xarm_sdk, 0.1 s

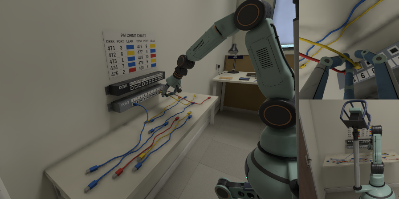R 532 -89 109, 55 -2 -84, 77 41 49, 10, tips 0 -8 147, 20 12 147, -8 5 147. Base. Camera 42 728 413, 57 -75 -33, -80 -59 -6
arm.set_servo_cartesian([532.0, -88.9, 108.6, 149.5, 13.9, 110.3])
arm.set_gripper_position(63)
arm.move_thumb(0.0, -7.9, 146.7)
arm.move_index(19.5, 11.7, 146.7)
arm.move_middle(-7.7, 4.7, 146.8)
base.move(0.0, 0.0, 0.0)

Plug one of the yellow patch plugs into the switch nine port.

arm.set_servo_cartesian([531.9, -88.0, 106.6, 149.0, 14.0, 109.7])
arm.set_gripper_position(60)
arm.move_thumb(0.0, -7.8, 147.2)
arm.move_index(19.5, 11.5, 146.8)
arm.move_middle(-7.4, 3.9, 146.9)
